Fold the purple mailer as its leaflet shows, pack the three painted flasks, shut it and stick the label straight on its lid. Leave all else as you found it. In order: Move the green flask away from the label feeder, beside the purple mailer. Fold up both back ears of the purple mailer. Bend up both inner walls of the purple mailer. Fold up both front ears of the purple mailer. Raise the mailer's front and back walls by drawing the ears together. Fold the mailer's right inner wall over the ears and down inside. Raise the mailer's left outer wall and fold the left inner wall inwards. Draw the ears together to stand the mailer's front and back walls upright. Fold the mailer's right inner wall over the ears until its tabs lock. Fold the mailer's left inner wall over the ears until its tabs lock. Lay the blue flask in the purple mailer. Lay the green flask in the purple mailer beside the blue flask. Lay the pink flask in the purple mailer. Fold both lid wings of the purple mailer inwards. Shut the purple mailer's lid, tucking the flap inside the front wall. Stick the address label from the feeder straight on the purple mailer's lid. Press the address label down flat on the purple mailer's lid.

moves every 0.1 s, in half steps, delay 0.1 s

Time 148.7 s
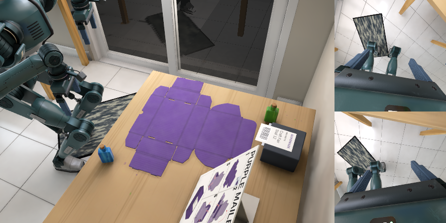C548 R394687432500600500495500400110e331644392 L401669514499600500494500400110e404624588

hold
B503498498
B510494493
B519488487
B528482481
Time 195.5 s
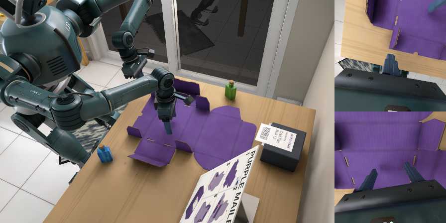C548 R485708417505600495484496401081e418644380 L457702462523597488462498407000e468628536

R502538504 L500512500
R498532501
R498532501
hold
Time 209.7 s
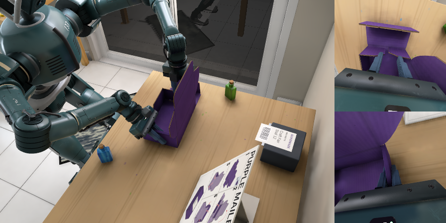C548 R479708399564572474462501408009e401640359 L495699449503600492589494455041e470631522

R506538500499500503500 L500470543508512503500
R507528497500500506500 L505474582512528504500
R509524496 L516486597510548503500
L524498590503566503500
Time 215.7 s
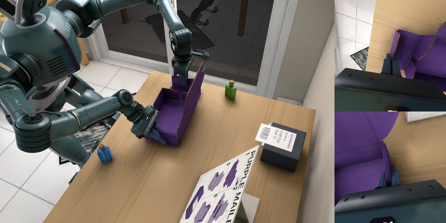C548 R479709400562575476464501407009e401639359 L499704468500600500465500406002e470636534

L491454467507500497500
L487458458509500496500
L484466450513498495500
L483474447513498495500
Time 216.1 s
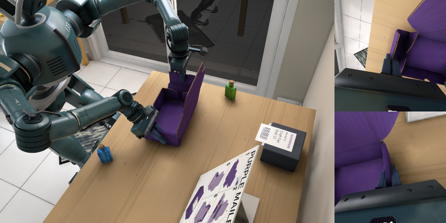C548 R479709400562575476464501407009e401639359 L497694462502600507465507407002e470630527

L483486448511498495500
L486494454507500497500
L492500471504500498500
L500502489500498500540
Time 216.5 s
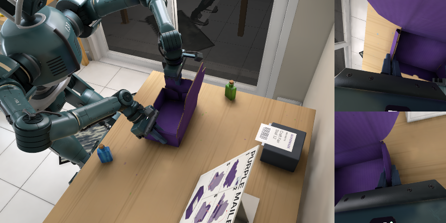C548 R479709400562575476464501407009e401639359 L493689452506598516465517408002e468628513

L502502499498498501540
L502502499498500501540
L504502498500500500534
hold
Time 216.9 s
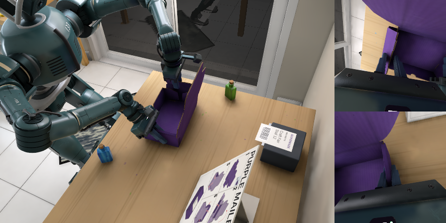C548 R479709400562575476464501407009e401639359 L492689450506599516466517408025e468628512

hold
hold
hold
L503502501498500501500
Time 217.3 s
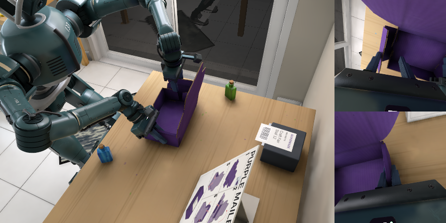C548 R479709400562575476464501407009e401639359 L492689450506598516466517408050e468628512

L509494516489500505500e504490535
L516484534480500508500e507496571
L528478562472500511500e504504606
L536478583467500514500e498512626
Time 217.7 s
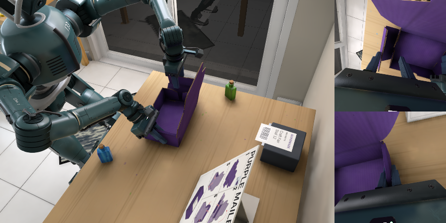C548 R480709400562575476464501407009e401639359 L494687454503600508466509406050e469627520

L540486592463500515500
L536504589461500516500
L529528570463500515500
L519542546469500513500
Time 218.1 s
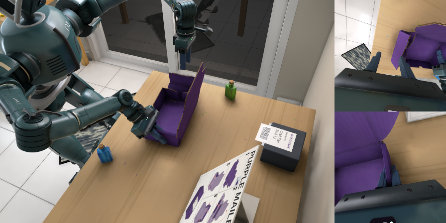C548 R480709400562575476464501407009e401639359 L501684473493598480466479408050e467632548

L511532521481500508500
L507514506493500503500
hold
L502504499
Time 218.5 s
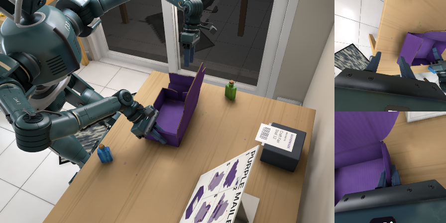C548 R480709400562575476464501407009e401639359 L503689480488593464468462413050e464639557

hold
hold
L492528469501500502494
L481550437
L475536417493498494500e513506469
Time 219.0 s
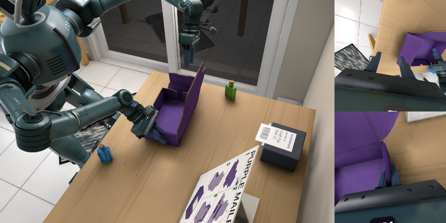C548 R480709400562575476464501407009e401639359 L502692477487593464468462413047e465640556

L477510412484492487500e507496480
L483504421483488479500
L488512434488486470500
L495518446495484461500
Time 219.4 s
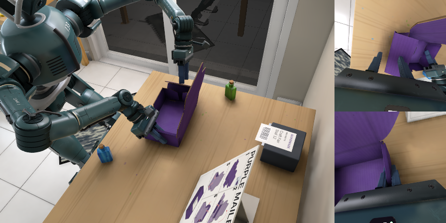C548 R480709400562575476464501407009e401639359 L497696460498590457469458415044e467640550

L500518452502482452500
L506516461512484445500
L508512467522488442500
L513520473525490440500
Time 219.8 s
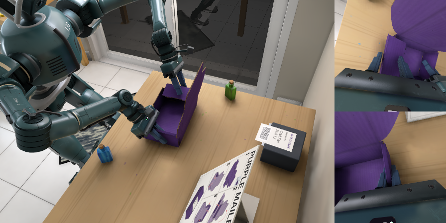C548 R480709400562575476463501407009e401639359 L496699449534585460466472410045e468636543

L518530480524492443493
L517536495516494465500
L515542511509496490476
L516548519
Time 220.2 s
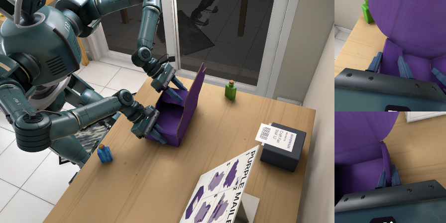C548 R480709400562575476463501407009e401639359 L497700445566570472464497407045e470634528

L519554525510498504462
L519558525
L521564524
L519572525
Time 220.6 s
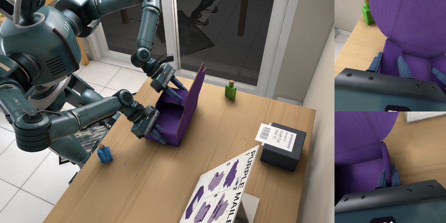C548 R480709400562575476463501407009e402640359 L497700445568568471463496407043e471635529

L519580525
L519590525515494509500
R508508499501500502500 L508508499501500502510
hold
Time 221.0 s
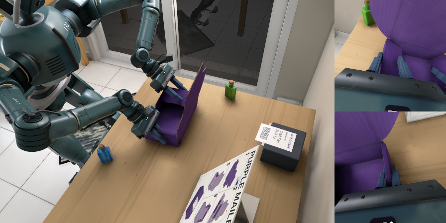C548 R480709400562575476463501407009e402640360 L497700445569565468462495408043e471636530

hold
hold
hold
R503512501 L504504498501496513503
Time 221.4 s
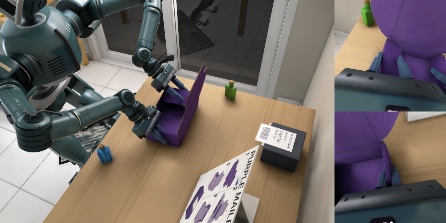C548 R480709400560576477463501407009e401639359 L498700445568565467462493408042e471636531

R502518499 L509500501492494523500
L510494503477496522500
L505492502464500519500
L505494502475500512500
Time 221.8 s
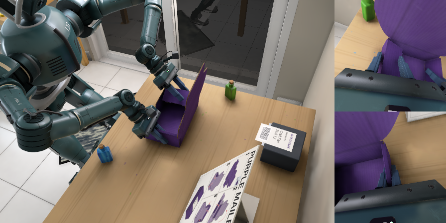C548 R480709400560576477463501407009e401639359 L498699445561570463466481408045e470637535

L504500500494500502496
L503510497517500493500
L501518497533500486494
L502524499538500487500
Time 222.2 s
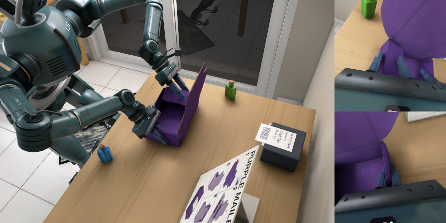C548 R480709400560576476463501407009e401639359 L498699445558570458466474410042e470638539

L501528497530502490500e503486445
L500526500519502494500
hold
hold
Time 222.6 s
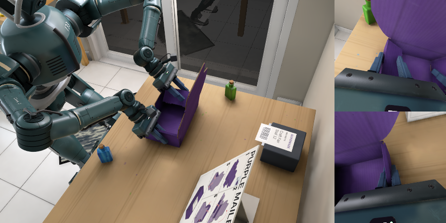C548 R480709400560576476463501407009e402639360 L499700445565570472465496407038e470634529

hold
L502526504506500504495
L502532504
L502540506508500503500
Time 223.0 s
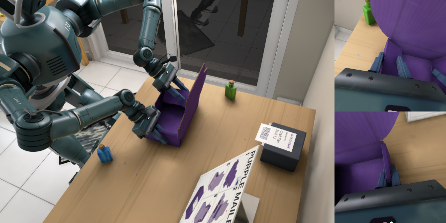C548 R480709400560576476463501407009e402639360 L499700445566570473465497407037e470634528

L502540506
L502540506507500506506
hold
hold
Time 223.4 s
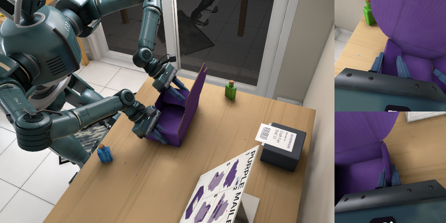C548 R480709400560576476463501407009e402639360 L499700445567569473464498407036e471634528

hold
L502518504507500508510
L502496504
L498468501507500512500
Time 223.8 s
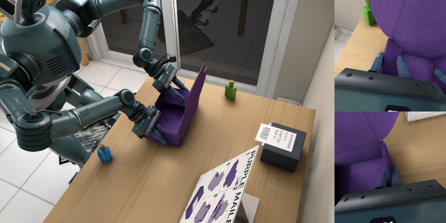C548 R480709400560576476463501407009e402639360 L498701445565571473464498407042e470634528

L489444500510500520477
L478434500520498533500
L471430497526496543462
L465450493533496549500
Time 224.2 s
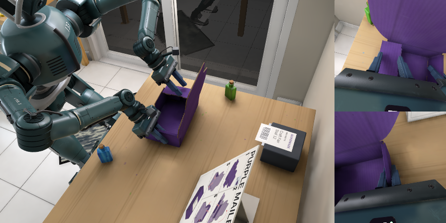C548 R480709400560576477463501407009e401639359 L496690445554582480465501406038e469626528

L462478492536496550500
L474496495523498534500
L490502497
hold
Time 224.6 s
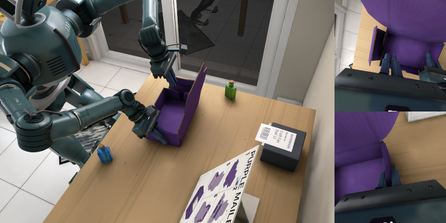C548 R480709400561576477463501407009e402639360 L489682444525597500465509407006e467622517

hold
hold
R502522499497500493500 L518502534488500513510
R502524499495500489500 L532500569476500527519
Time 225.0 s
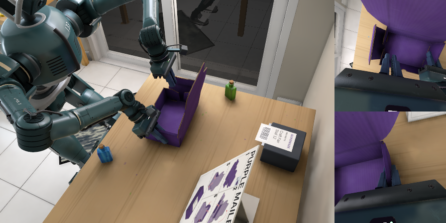C548 R480709400561576477463501407009e401639359 L488682444523597499465508407006e467622517

R499526498494502491500 L540504583468502533500
L537512576468504533514
L538524571464504534500
R499528498 L534538562460504534500
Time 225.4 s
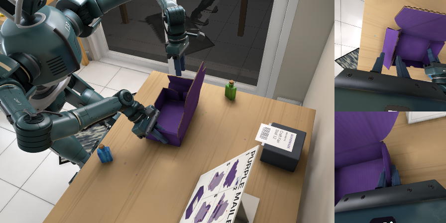C548 R481709400563574476464501407009e401640359 L496683461499597476465477409032e468631541

L523558534451502529500e482570572
L510572503444498523500e482574557
L497560471451494511500
R499526498 L490536448462490502503
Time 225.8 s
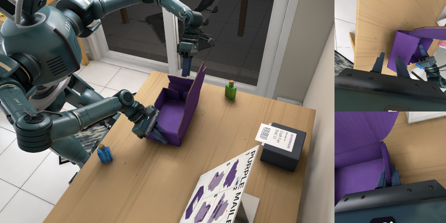C548 R481709400563574477464501407009e401640359 L500696467482579441473439426032e465647557

L488514440476484488500
L493502447488476477500
L498494458497472471500e500468504
L502494469502474469500e503452497
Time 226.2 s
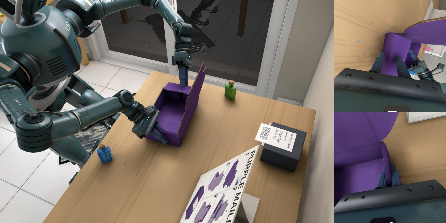C548 R481709400563574477464501407009e401640359 L497698455500570429475431432035e463652559

L505496474506476467500e507452484
L505498476510478466500
L506500478512478465500
L510498481513478462500
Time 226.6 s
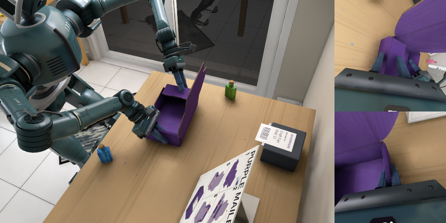C548 R481709400562574476464501407009e401640359 L498697450530570435471442424035e464643557

L509500485512482465500
L511502489511486469500
L508502493507490480500
L505502496503496490500
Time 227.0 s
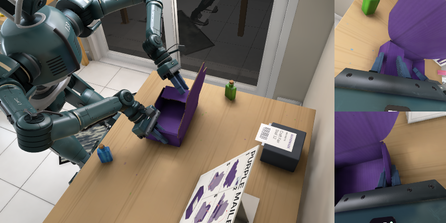C548 R481709400562574476463501407009e402640359 L499697447554565447469457415035e467644549

hold
hold
L501512497517500495500
L500518496536500488500
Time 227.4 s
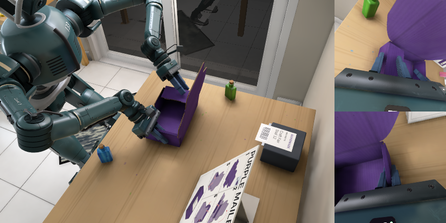C548 R481709400562574476463501407009e402640359 L499697447556565449468460414035e468644548

L500524494541500485500
L500528496540500486500
L503528497532500489500
L503526497523500493500
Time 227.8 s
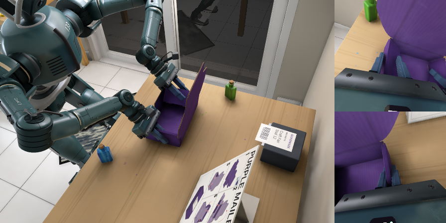C548 R481709400562574476463501407009e402640359 L499702446564570468465490407035e471640535

L504522498514500497500
L504520498508500499497
L504512498504500498496e501500491
L501506497500500500500e500496494
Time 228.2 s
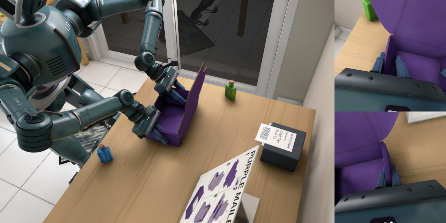C548 R481709400562574476463501407009e402640359 L499706446566571476465500406032e471640529

L501504497
hold
hold
L501504497501500502503
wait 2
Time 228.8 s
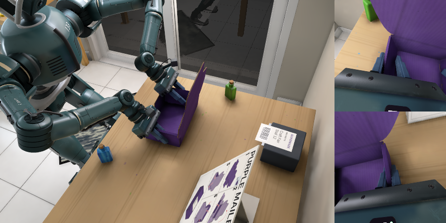C548 R481709400562574476463501407009e402640359 L499706446566571476465500406032e471640528

L502502499500500500497
L503502501500500500494
L504504505
L506504509500500500490
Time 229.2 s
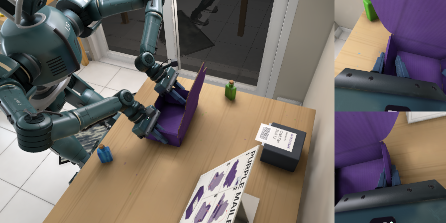C548 R481709400562574476463501407009e401640359 L499706447566571476465500406030e471640528

L507506512500500500490
L507506512500500500490
L509510511500498500490
L507514508500498500490
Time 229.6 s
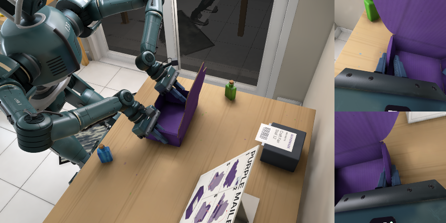C548 R481709400563574476464501407009e402640360 L500706448566571474464500407020e471640530

L507520506503498501491
L506526504503498501492
L505534502
L504542498
